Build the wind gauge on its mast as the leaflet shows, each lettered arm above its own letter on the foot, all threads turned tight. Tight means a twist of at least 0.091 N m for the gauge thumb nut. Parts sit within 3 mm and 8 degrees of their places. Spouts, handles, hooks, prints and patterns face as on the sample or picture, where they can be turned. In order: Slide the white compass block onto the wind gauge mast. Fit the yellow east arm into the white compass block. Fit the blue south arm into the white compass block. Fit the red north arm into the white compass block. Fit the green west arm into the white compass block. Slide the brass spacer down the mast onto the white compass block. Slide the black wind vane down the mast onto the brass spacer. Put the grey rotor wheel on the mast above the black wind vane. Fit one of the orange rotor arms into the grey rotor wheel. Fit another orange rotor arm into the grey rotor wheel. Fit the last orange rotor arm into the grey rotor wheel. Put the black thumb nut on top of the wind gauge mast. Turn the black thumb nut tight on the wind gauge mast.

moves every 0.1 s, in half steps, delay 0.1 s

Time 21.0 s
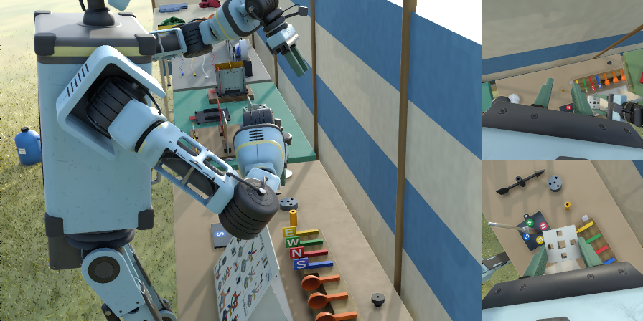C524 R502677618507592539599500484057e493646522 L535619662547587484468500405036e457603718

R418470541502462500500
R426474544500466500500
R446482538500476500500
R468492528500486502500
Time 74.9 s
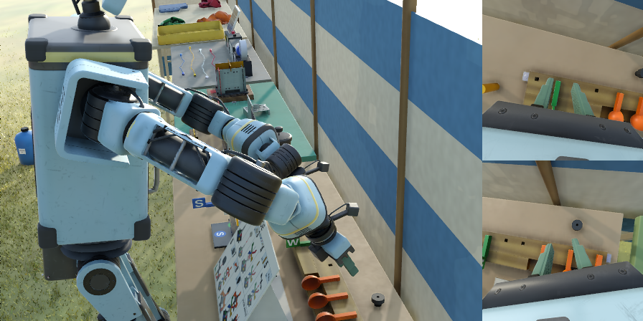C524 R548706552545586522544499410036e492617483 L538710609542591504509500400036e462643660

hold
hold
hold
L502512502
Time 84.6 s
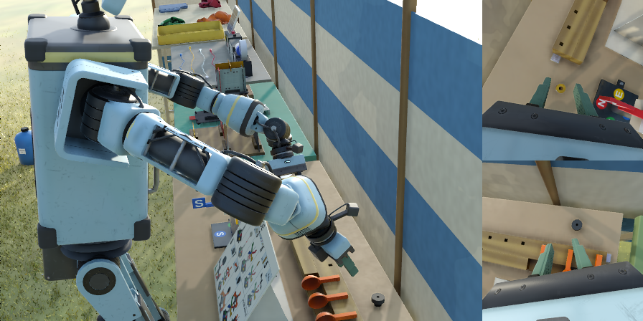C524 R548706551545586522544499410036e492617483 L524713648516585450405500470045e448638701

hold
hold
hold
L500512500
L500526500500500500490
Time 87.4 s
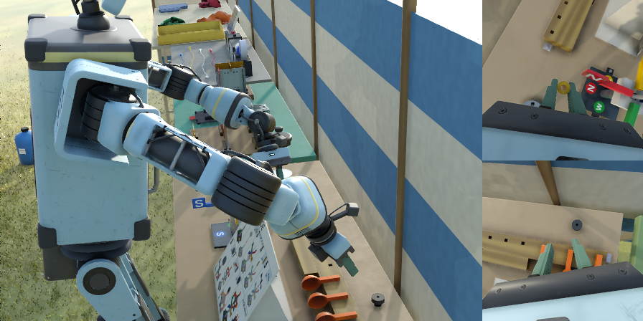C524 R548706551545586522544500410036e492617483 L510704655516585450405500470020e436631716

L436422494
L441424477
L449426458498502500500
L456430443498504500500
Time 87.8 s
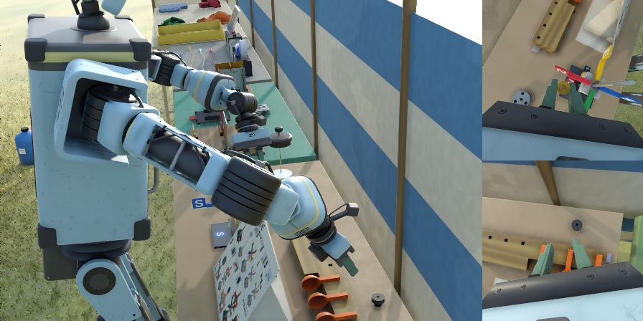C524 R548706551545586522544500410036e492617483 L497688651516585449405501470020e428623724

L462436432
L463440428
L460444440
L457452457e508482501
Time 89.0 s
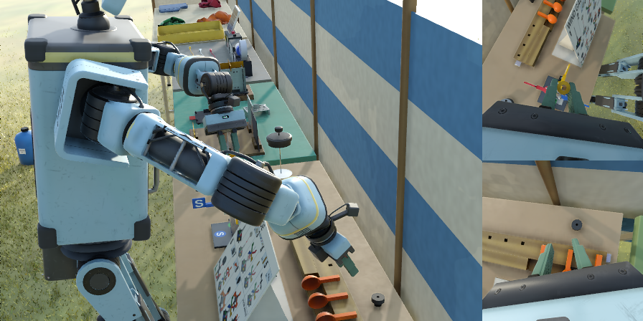C524 R548706551545586522544500410036e492617483 L483670635515584449404500472020e429618726

hold
L494500511
L490502523
L487508526502502498500
L488512520
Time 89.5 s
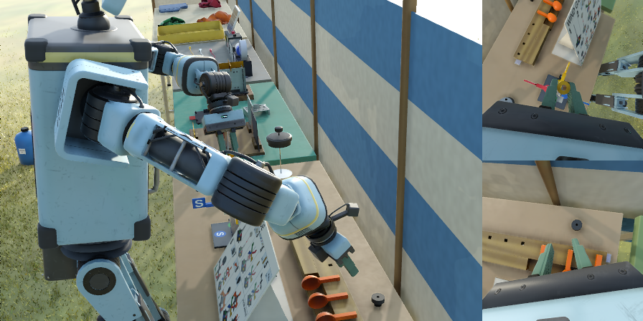C524 R548706551545586522544500410036e492617483 L481670638515584449404501472020e425617728

L494516511
L499518504
L500520500
L500524500
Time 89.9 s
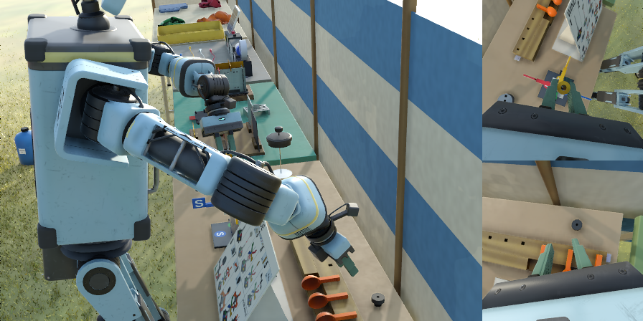C524 R548706551545586522544500410036e492617483 L480674640515585450404501473020e423619728

L498534500
L500548500
L500554498
L500556500
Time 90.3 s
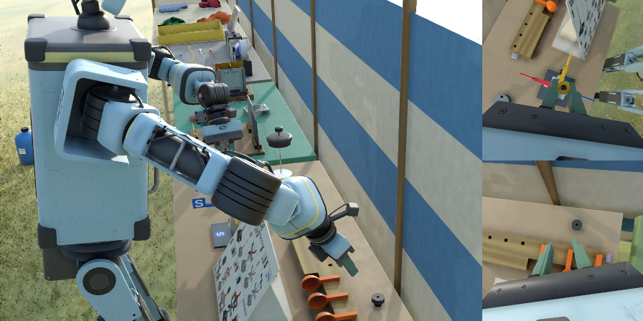C524 R548706551545586522544499410036e492617483 L480683640515585449404501473020e423623726

L500558500e499520492
L500556500e502518490
L498550500e501518492
L500544500500498500500
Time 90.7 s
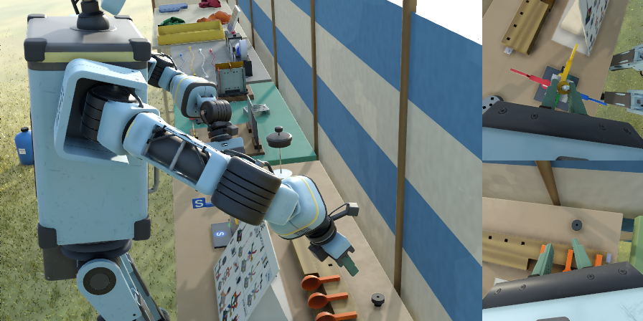C524 R548706551545586522544499410036e492617483 L480695640515585449404501473020e423627724

L500532500
L500516500
hold
hold
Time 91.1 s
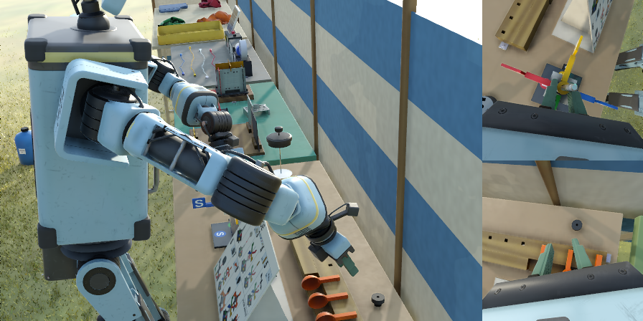C524 R548706551545586522544499410036e492617483 L480700640516585450404502473020e423629724

hold
hold
L500504500500500500516
L500498502
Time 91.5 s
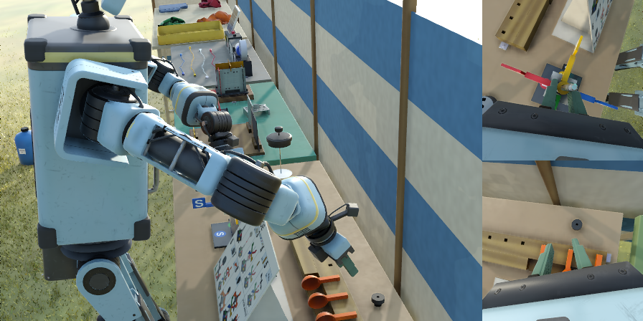C524 R548706551545586522544500410036e492617483 L480700640516585450404502473020e423629724

L499488508
L499474518500498500500
L506466534500486500500
L518464546500474502500
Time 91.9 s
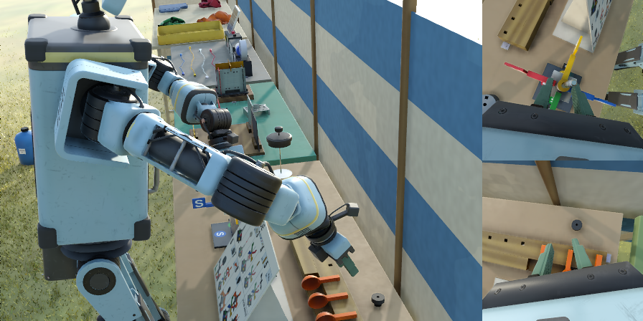C524 R548706551545586522544500410036e492617483 L480697643517585450404502471036e420627726

L529472552500468502500
L537484552502464502511
L539494554502462500500
L536502558500462500500
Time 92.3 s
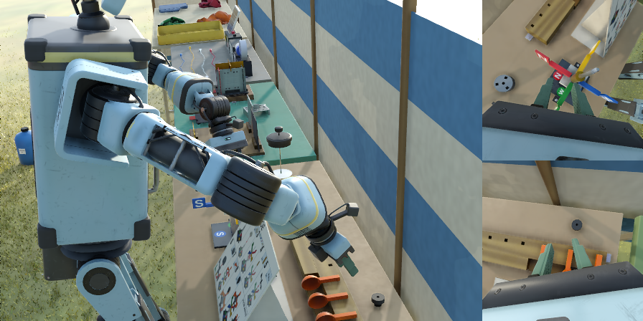C524 R548706551545586522544500410036e492617483 L486692654528585456415501448047e416623729

L532508559500462500500
L527512562502462502500
L521518563502464502500
L513522561500464500500
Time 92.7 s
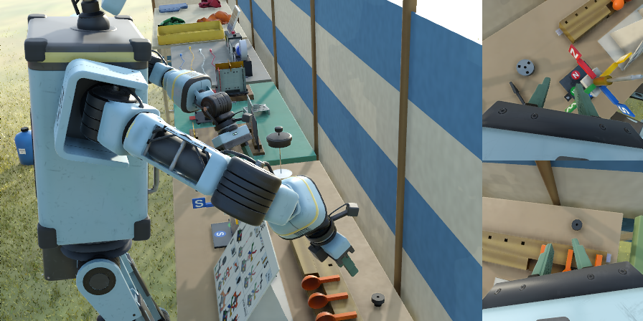C524 R548706551545586522544500410036e492617483 L493694667538586466433500426047e412623730

L507526560500462500500e479498504
L501530559502462502500
L497534558502462502500
L489540557502462502500
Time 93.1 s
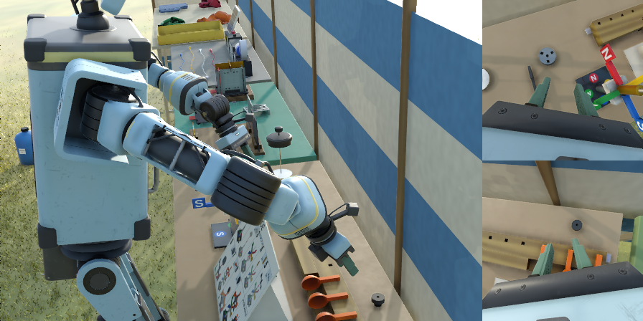C524 R548706551545586522544500410036e492617483 L494699680546586478456500410047e407624731

L488538553500464500500
L487542550500464500500
L486546544500464502500
L488548534500466502500
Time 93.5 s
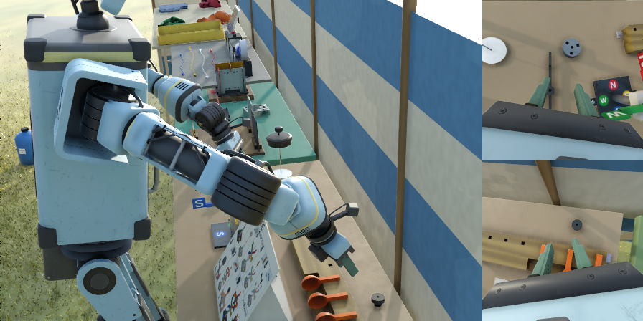C524 R548706551545586522544500410036e492617483 L491708692549586491482500402047e402628730

L492542521502478500500
L496534509502490500500
L499520504
hold
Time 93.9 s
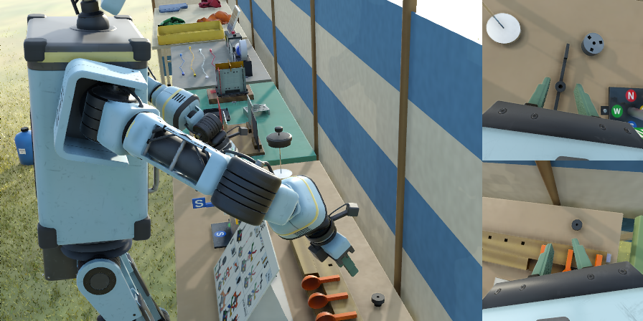C524 R548706551545586522544500410036e492617483 L490717696550587498496500400047e402632728

hold
hold
hold
L498510500
L498524500500498500490
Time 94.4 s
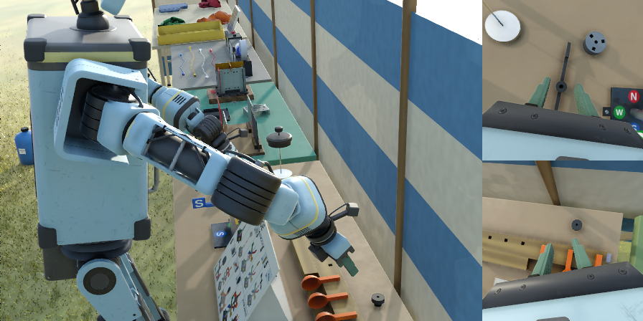C524 R548706551545586522544500410036e492617483 L489718696550587498496500400047e402632728

L498538500
L498546502e510518490
L498542500498500500500
L502528500
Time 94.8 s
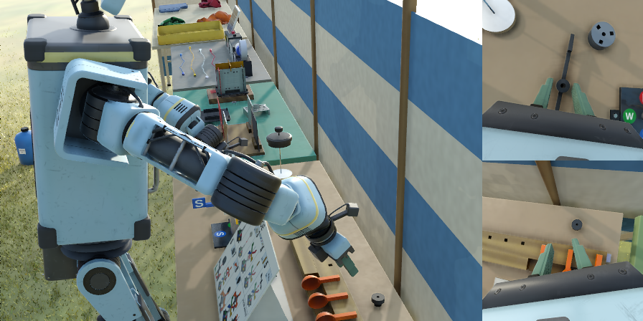C524 R548706551545587522544500410036e492617483 L489727696550587498496500400037e404636726

L500514500
L500504500
hold
L500500500500500500480
hold
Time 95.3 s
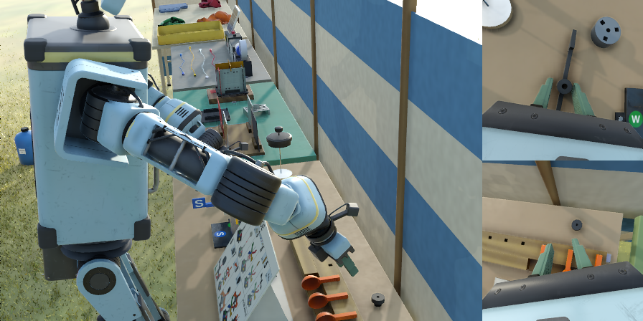C524 R548706551545586522544500410036e492617483 L489728696550587498496500400037e404637725

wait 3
L500500500500500500491
hold
hold
L500486498500502500500
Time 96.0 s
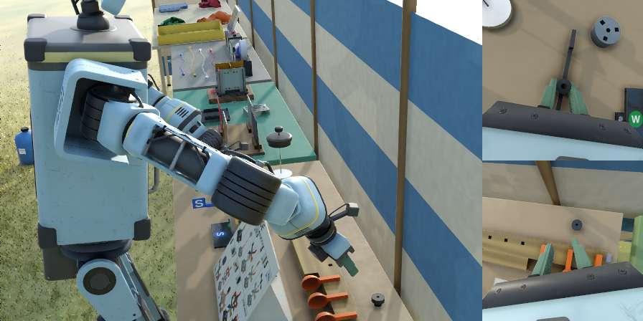C524 R548706551545586522544500410036e492617483 L489728696550587498496500400024e404637725

L499470496500506500500
L500456490500516500500
L499448482500528500500
L501444474500534500500
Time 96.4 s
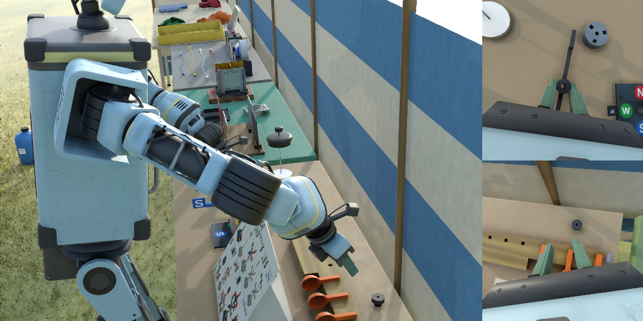C524 R548706551545586522544500410036e492617483 L489720694549587492485500401024e403632728

L500444465500536500500
L501446462500536500500
L499446461500538500500
L497448459500538500500
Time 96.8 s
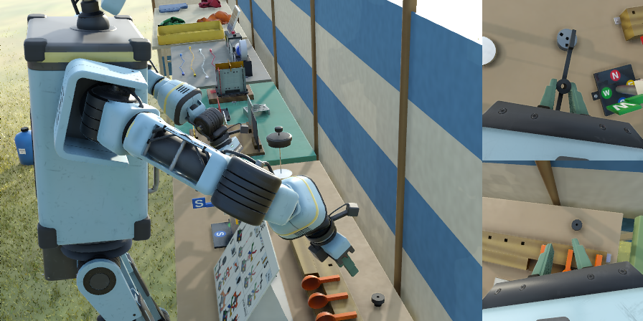C524 R548706551545586522544499410036e492617483 L489708686545587480458500409024e404624731

L498448457498538500500e515470509
L498450455498538500500
L500450457500536500500
L498452455500536500500
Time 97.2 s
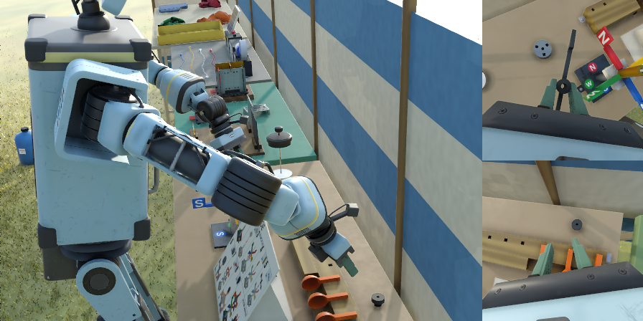C524 R548706551545586522544499410036e492617483 L489697677538587468435500424024e408619732

L497452453500538500500
L497454453500538500500
L497454453500538500500
L497454453498536500500
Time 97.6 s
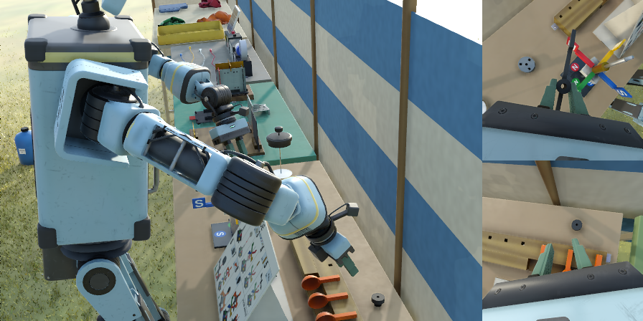C524 R548706551545586522544499410036e492617483 L488687666527587458416500445024e413617732

L495456452498536500500
L491458450500538500500
L491460450500536500500e541488489
L489466449500534500500
